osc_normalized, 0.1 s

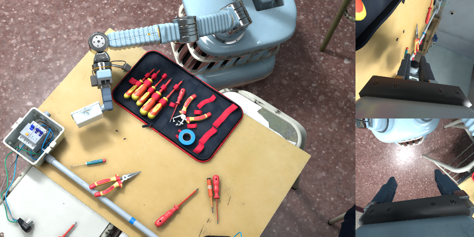R 311 37 947, 0 0 -100, 0 100 0, 94. L 649 549 852, 8 95 -31, -9 32 94, 24. Camera 626 1309 2510, -11 -37 -92, -97 26 1

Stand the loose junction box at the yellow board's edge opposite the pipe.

[0.000, 0.000, 0.000, 0.000, 0.000, 0.000, -1.00, -0.027, 0.011, 0.006, -0.014, -0.007, 0.007, 0.62]
